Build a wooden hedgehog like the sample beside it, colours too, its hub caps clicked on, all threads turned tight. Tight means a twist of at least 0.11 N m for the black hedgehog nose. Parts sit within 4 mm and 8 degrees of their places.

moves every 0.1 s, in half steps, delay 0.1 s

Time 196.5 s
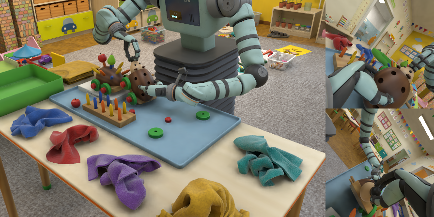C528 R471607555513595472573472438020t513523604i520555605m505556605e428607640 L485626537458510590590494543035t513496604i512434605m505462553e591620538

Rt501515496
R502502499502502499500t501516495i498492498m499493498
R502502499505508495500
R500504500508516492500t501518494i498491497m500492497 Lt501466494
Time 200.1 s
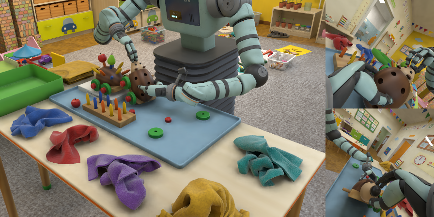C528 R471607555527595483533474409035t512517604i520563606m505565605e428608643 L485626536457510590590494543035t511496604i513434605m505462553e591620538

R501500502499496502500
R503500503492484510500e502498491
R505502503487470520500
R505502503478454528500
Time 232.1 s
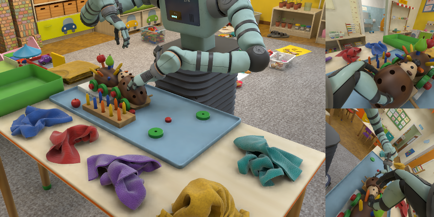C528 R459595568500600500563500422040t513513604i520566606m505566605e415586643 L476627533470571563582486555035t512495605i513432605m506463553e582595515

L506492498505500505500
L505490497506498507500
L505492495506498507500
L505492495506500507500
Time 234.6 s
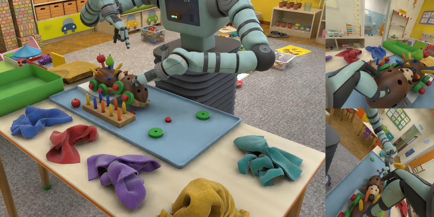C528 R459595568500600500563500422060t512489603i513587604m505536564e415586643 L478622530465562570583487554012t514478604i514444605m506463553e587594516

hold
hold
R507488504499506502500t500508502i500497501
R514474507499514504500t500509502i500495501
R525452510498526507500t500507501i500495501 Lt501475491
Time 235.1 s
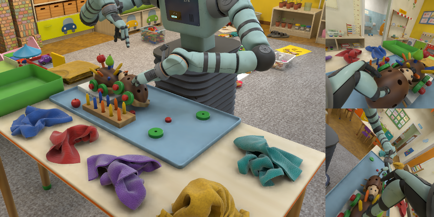C528 R460593568499600499560500420055t513493604i513585605m505536563e414585642 L478622530465562570583487554012t514478604i514444605m506463553e587594516

R536434511496540509500t500504501i500497501
R546422509495554514500t500514501i500487502m500500498e493384456
R552424501494564516500t500501500i500498500m500500499e509358438
R550452485492570519500t500511501i500489501m500500498e530358424
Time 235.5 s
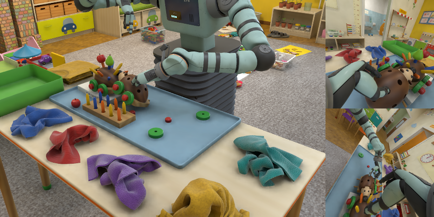C528 R468579570489599499530502405040t513503606i513576607m505536562e412567637 L478622530465562570583487554012t514478604i514444605m506463553e587594516

R541486467492572519500t501520499i501481499m500500497e551374417
R526530450492572517500t500497499i500504499m500500501e567412410
R511568439492572517500t500501499i500500499m500500501e574446410
R497592435490570517500t499493498i499507498m500500503e578478411
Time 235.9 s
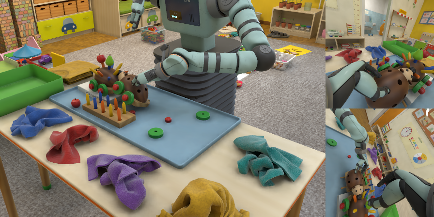C528 R474579561476597503476497403029t513511606i513569607m505536561e422540619 L478622530464562570583487554012t514478604i514444605m506463553e587594516

R488604439490568517500t500493499i500506499e580500417
R482606449491560515500t500489499i500511499m500500501e572522429
R481600458493550514500e561536443
R483586474496536509500e543542460
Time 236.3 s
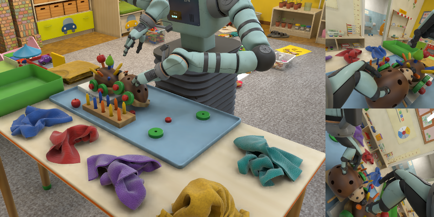C528 R471601548467594512435486425043t513502605i513578606m505536563e439539601 L478622530465562570583487554012t514478604i514444605m506463553e587594516

R486570487497524505500e523540477
R489546497496512501500
R493528504498504499500
R497514505
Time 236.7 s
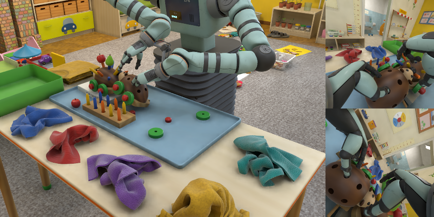C528 R467613545465592515425482436047t513498604i513580605m505536563e446547594 L478622530465562570583487554012t514478604i514444605m506463553e587594516

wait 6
Lt500476491
hold
hold
R497508505
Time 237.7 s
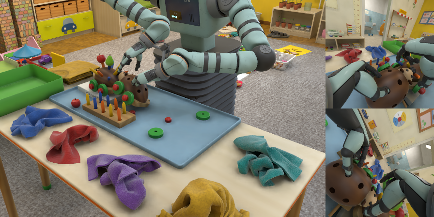C528 R467614545466593515425483436047t513498604i513580605m505536563e445548594 L478622530464562570583487554012t514478604i514444605m506463553e587594516

R493516506
R491528504
R489536505502500499500
R487534507
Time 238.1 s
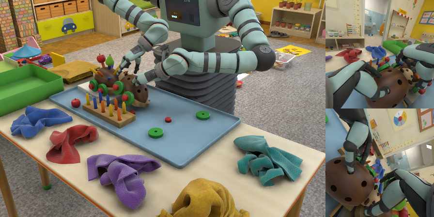C528 R466619546466593516425483436047t513498604i513580605m505536563e444550595 L478622530464562570583487554012t514478604i514444605m506463553e587594516

R489530507
R493522506
R497514505
hold
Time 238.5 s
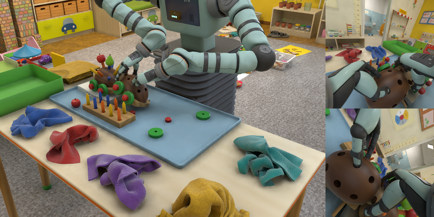C528 R464624547466593516425483436047t513498604i513580605m505536561e443555595 L478622530465562570583487554012t514478604i514444605m506463553e587594516

hold
hold
R499502502t500507500i500494500
R499498502t500512500i500489500
Rt500513500i500488500
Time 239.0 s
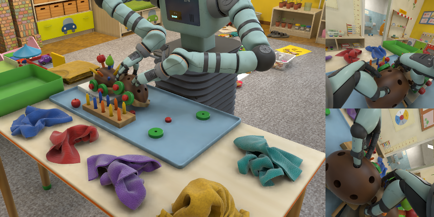C528 R463624546466593516425483436042t513502604i513577605m505536561e443555595 L478622530464562570583487554012t514478604i514444605m506463553e587594516

Rt500501500i500501500
Rt500504500i500499500m500500499
Rt501510500i501493500m500500497
Rt501516499i501486499
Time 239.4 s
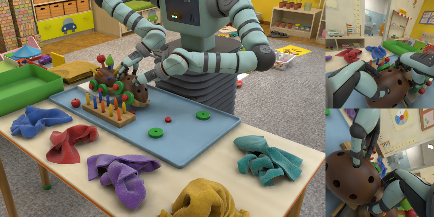C528 R463624547466593516425484436035t512506604i513571606m505536561e443555595 L478622530464562570583487554012t514478604i514444605m506463553e587594516

Rm500500497
Rt502520498i501485498m500500497 Lt499476491
Ri501485498
Rm500500497
hold
Rm500500498
R500500500 L502502501501500502500
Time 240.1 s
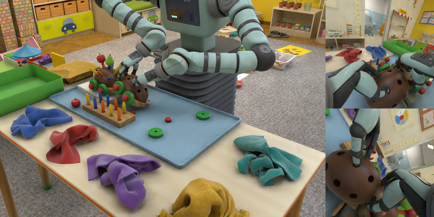C528 R463624547466593516425484436031t512508604i513568605m505537555e443555595 L478622530464562570583487554012t514478604i514444605m506463553e587594516

R500496500502500501500m500501498 L502500501502500501500
R500492500505500505500 L502498501505500503500
R502490499506500507500 L502498501506500507500
R502488501506502507500 L504496501508500508500
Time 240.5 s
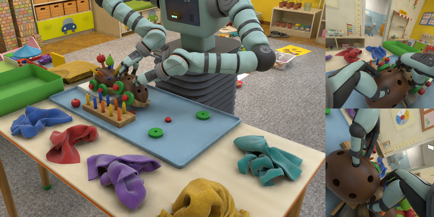C528 R463623547465592518425484436031t513508605i513567606m505537553e444554595 L478622530464560571583487554012t513478604i514444605m506463553e588595516

R502486501508502506500t502520497i501485497 L503494503508502508500
R502486499508500508500t502514498i501490498 L501494504508502508500
R504488499508500508500t502508499i501497500e514496492 L502496506508500508500i504528487
R504486499508500508500t501505499i501500500 L502494506508500508500
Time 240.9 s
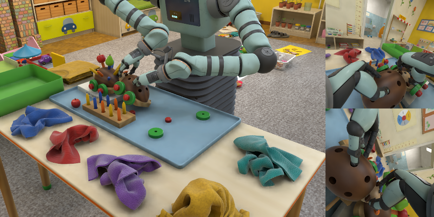C528 R464620547460588524426484435021t512515604i513560605m505538553e447551593 L479621530461554575584488553012t513478604i513444605m506463553e589597518

R504486499508500508500t501503499i500502500m500500501 L503494503508502508500
R506486498508500506500t500502499i499503500m500500502 L505494503509502510500
R508488498508500506500t500502500i499504501m500499503 L505492503509502510500
R509488496506500507500t501502500m500499504 L508494500508502506500
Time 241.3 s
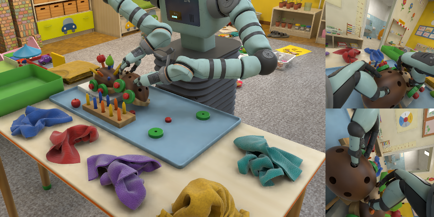C528 R465617546455584530426484434024t512513604i513562605m505538554e451549591 L480620529458547578584490552012t513478604i514444605m506463553e591599520

R513490495503500505500t501501500i500502500 L512494497505500505500
R515492494503500503500t501501501m500500506 L514492496503500505500
R515494494 L514492496503502505500
R509496496502500501500t502502500m500500504 L511492495
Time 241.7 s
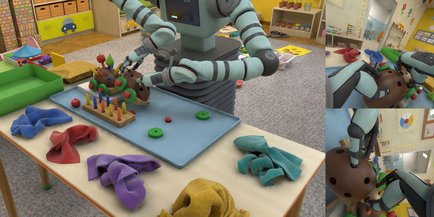C528 R467615545452581533427484433026t512512604i513565605m505536558e456548589 L482619528456542579585490552012t513478604i514444605m506463553e593601521

R506498498 L508494498
hold
R501500502
Rt502503500
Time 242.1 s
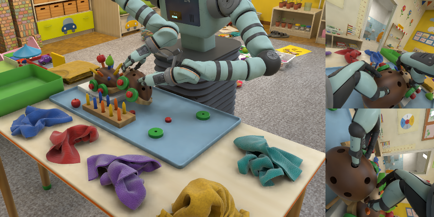C528 R469614543452581534427485433027t512511604i513565605m505536562e458547588 L483618527456541580585491552012t513478604i514444605m506463553e594601521

hold
Rt502504500
hold
L501498504
R504500501t502504500 L504498501
R510500497 L510498499
R519500493t502504500 L519498495
R525500491 L525496491
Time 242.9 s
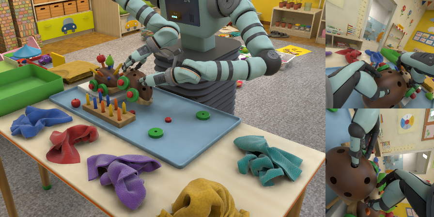C528 R470614543452581534427485433026t512512605i513565605m505536562e459547588 L484618527456541580585491552012t513478604i514444605m506463553e595600522

R527502491499500498500 L529496490502502499500
R525504491498500494500e511516495 L527498493501502496500
R517508495496502486500t502504499 L519498495499502488500
R513514501495504481500 L512498499497504480500
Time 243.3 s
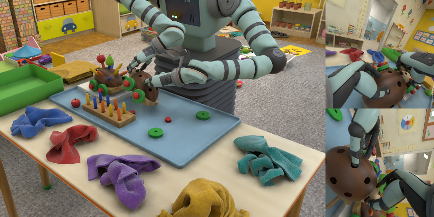C528 R476614540453582534427486433026t512512605i513565605m505536562e463549587 L490618524457542580585489552012t513477604i514444605m506463553e600598522

R507520504495504474500 L507500502498506476500
R503522505494504470500t502504500 L505502503497506474500
R503526505494504470500 L505504505497506472500
R504528507495506472500 L503506505495506472500
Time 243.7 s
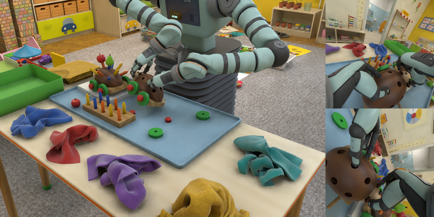C528 R478617540470590532423497436025t513513604i513565605m505536562e457553588 L492619523467551580583475550012t513477604i514444605m506463553e598590517

R503530510495506474500 L502510506496506476500t500478492i504529485
R503530510495504474500t501501500 L500512506496504478500
R501532510496502476500e466540519 L498514507496504478500t503477492i503527487
R501532512496504478500t499498500e468542521 L498516507496504478500t505475491i505526487
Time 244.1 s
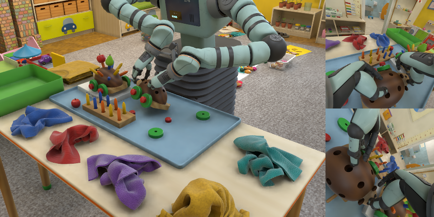C528 R480624541489595530422511439022t514516604i513565605m505536562e450559592 L493621524481559579578461548008t510476604i513448604m506463553e593584513

R501532512497504480500t498497500 L498516509497504480500
R503530510497502482500 L498518509497504482500
R504522507496502485500 L500516508498502486500
R502516506497502490500 L503514510498502492500
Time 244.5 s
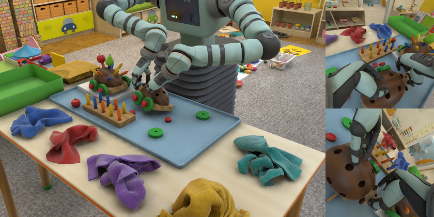C528 R480631543505596528423521440024t513514604i513565605m505536562e444568596 L493625525493563578573450547008t510476604i514449604m506463553e587582511

R500508506 L503510512499502496500
Lt504474490
hold
hold
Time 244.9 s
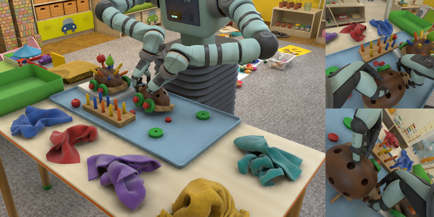C528 R481633543509596527423524440026t513512604i513565605m505536562e442570597 L493626525496563577571447547008t511477604i513449604m506463553e586581510

hold
hold
hold
hold
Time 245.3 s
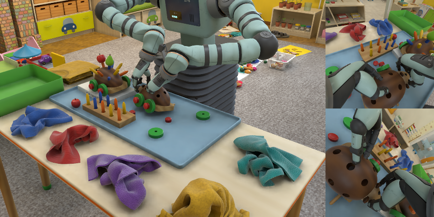C528 R481633543509596527423524440026t512512604i513565605m505536562e442570597 L493626525496563577571447547008t512477604i513449604m506463553e586581510

hold
Rt500502500
hold
hold
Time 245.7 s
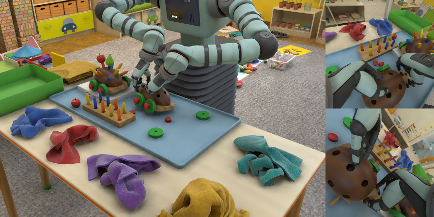C528 R481632543509596527423524440026t512512604i513565605m505536562e442570597 L493626525496563577571447547008t512477604i513449604m506463553e586581510

L501500502t502477492i504521490
R501502502 L500500500t501490498i502509497
Rt501501500 L499498498t500501500i500499500
L499496498
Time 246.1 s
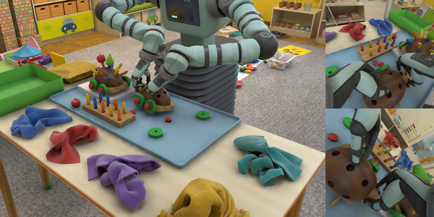C528 R481633543509596527423524440025t512513604i513565605m505536562e442570597 L493626525496563577571447547009t513477604i513449604m506463553e586581511

L500496500t500503500i500499500
Rt500499500 L501498502t499504500i500499500
L501496504t499506500i500498500
L499494502t500510500i500489500m500501505
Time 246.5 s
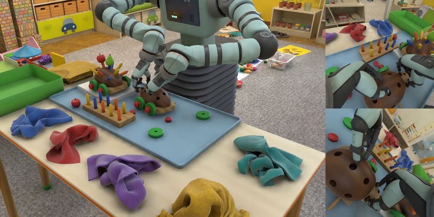C528 R481633543509596527423524440024t513514604i513565605m505536562e442570597 L493625524496563577571447547013t513479604i513445605m506463553e586581510

L498492501t500510500i500486500
L498492501i500490500m500500505
L498490499t500503500i500496500m500500505
L496488499m500500505
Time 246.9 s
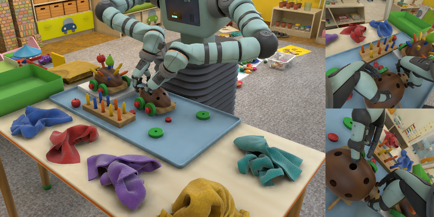C528 R481633543509596527423524440025t513513604i513565605m505536562e442570597 L493623524496563577571447547028t512489604i513432605m506464557e585580510

L496484499
L496484499
L496488501
L498492501
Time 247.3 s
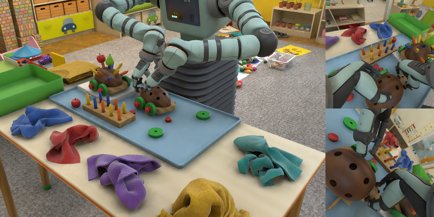C528 R481633543509596527423524440025t513513604i513565605m505536562e442570597 L492620523496563577571447547029t512490604i513432605m506464562e584578510

hold
L501498502
hold
hold
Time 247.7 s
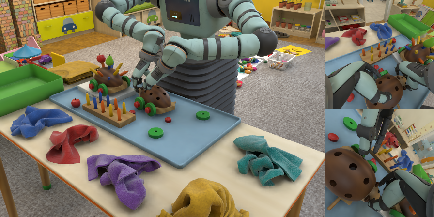C528 R481633543509596527423524440025t513513604i513565605m505536562e442570597 L492619523496563577571447547030t512490604i513432605m506464562e584578509

hold
hold
L499502504
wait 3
L498494501498500499500t500505500i500495500
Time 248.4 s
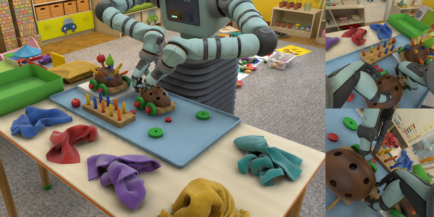C528 R481633543509596527423524440025t513513604i513565605m505536562e442570597 L491619523496563577571447547030t512490604i513432605m506464562e584578509

L499486496494500500500t500511500i500489500
L500474485485498500500t500516500i500485500
L499464473472498497500t500515499i500486499
L500454459458498497500i500491499
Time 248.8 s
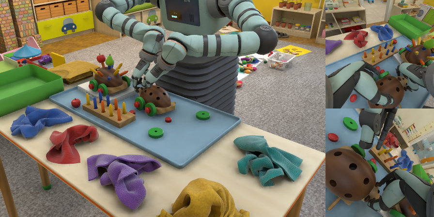C528 R481633543509596527423524440025t513513604i513565605m505536562e442570597 L491616521496567574571450550044t512499605i513421605m506464562e584575509

L498446447445498496500
L498442438436498494500
L499444434434496492500
L498452438439496495500
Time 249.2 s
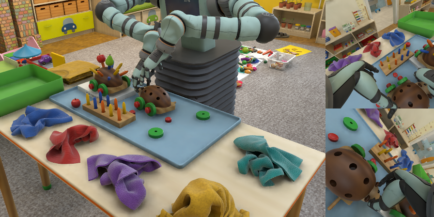C528 R481633543509596527423524440025t513513604i513565605m505536562e442570597 L491605508497590543569471567058t512508604i513412604m506464562e583564507

L499462451448498497500
L501474465462498496500
L500482477474498496500
hold
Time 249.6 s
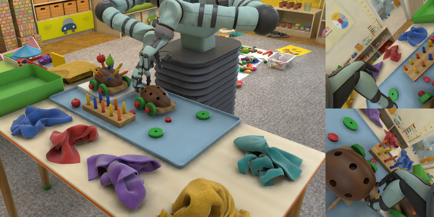C528 R481633543509596527423524440025t513513604i513565605m505536562e442570597 L491597495500600505566496575058t512509604i513412604m506464562e581559507

L498498501
hold
hold
Rt500497500i500503500
Rt500492500i500509500
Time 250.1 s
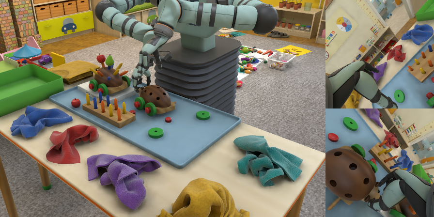C528 R481633543509596527423524440025t513513604i513565605m505536562e442570597 L491595494500600500566500575058t512509604i513412604m506464562e581558507

Rt500488500i500513500
Rt500490500
hold
hold
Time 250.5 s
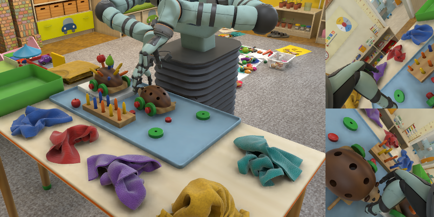C528 R481633543509596527423524440043t513502604i513578605m505536562e442570597 L491595494500600500566500575058t512509604i513412604m506464562e581558507

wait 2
R501500502
R500492500
R498484499
R493472498498498499500
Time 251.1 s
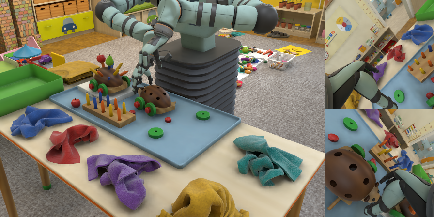C528 R481632543509596527423524440045t513500604i513579605m505536562e442569597 L491595494500600500566500575058t512509604i513412604m506464562e581558507

R486458495494496500500
R468444498486492504500
R451434502479488506500
R439434506475486507500
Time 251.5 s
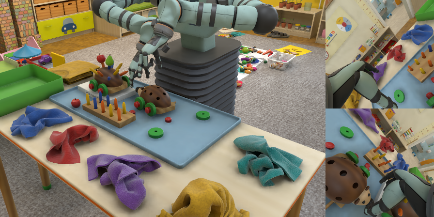C528 R477623541507597522425520437045t513500604i513579605m505536562e438564599 L491595494500600500566500575058t512509604i513412604m506464562e581558507

R436440508473484507500
R449456509477486506500
R465470507485490504500
R483486505492496502500
